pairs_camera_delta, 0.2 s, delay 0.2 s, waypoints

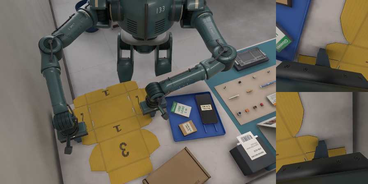R -266 214 872, 0 52 85, -94 28 -17, 0. L 69 107 932, 2 52 85, -94 30 -16, 0. Base. Camera 865, -1 -52 -86

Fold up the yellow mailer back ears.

R: position x=+4 y=-1 z=+3 rotation rx=+0.3 ry=+0.3 rz=-0.1 | L: position x=-2 y=-1 z=-6 rotation rx=-0.2 ry=+0.0 rz=+0.5 grip=+1 | base forward=+0 left=+0 turn_left=+0.0
